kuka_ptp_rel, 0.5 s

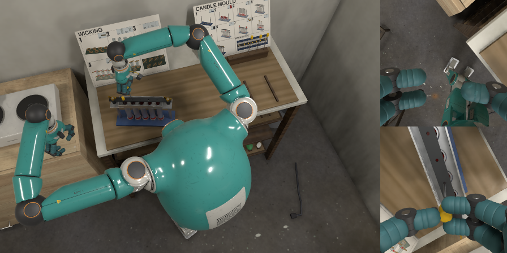R joints 131 31 -86 81 -59 87 126, 422 70 1127, 2 1 -100, -64 77 0, 1, tips 0 -11 129, 12 6 130, -12 6 130. L joints 113 110 -79 118 -65 101 -26, 325 399 1124, 1 0 -100, 49 -87 0, 32, tips 0 25 129, 12 -24 131, -12 -24 131. Torso joints 470. Base. Camera -369 249 2193, 40 -25 -88, -55 -84 -2

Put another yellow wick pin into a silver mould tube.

R: PTP_REL {A1 -1.89, A2 -0.09, A3 -1.16, A4 2.43, A5 -1.69, A6 -2.80, A7 1.20}
R: GRIP(0.1)
L: PTP_REL {A1 0.00, A2 -0.05, A3 0.00, A4 0.00, A5 0.00, A6 0.00, A7 0.05}
